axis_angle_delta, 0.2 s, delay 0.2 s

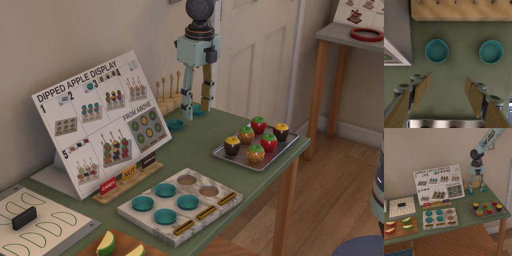R 755 2 79, 0 2 -100, -61 -79 -1, 74. Base. Camera 687 1727 918, 4 -88 -47, -100 -6 3

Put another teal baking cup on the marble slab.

position: 0.1 -9.7 -0.3; rotation: -1.00 0.02 -0.07 1.0
base: 0.0 0.0 0.0
